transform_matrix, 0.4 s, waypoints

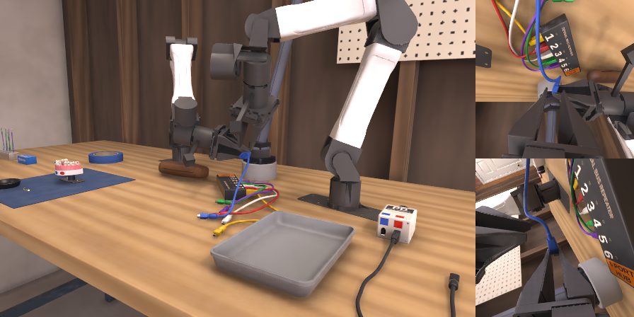R 121 61 90, -59 79 -19, 0 -24 -97, 14. L 158 99 119, -38 -38 -84, 39 -89 23, 25. Camera 702 633 226, -69 -71 -18, -72 69 2
right matrix: 0.809 0.001 -0.588 0.121 0.572 -0.235 0.786 0.061 -0.138 -0.972 -0.191 0.090; gripper: 0.014
left matrix: 0.841 0.388 -0.378 0.158 0.239 -0.892 -0.384 0.099 -0.486 0.232 -0.842 0.119; gripper: 0.025

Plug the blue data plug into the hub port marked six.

right matrix: 0.804 0.006 -0.595 0.120 0.580 -0.229 0.782 0.060 -0.131 -0.973 -0.188 0.090; gripper: 0.004
left matrix: 0.845 0.377 -0.381 0.158 0.226 -0.895 -0.384 0.099 -0.485 0.238 -0.841 0.120
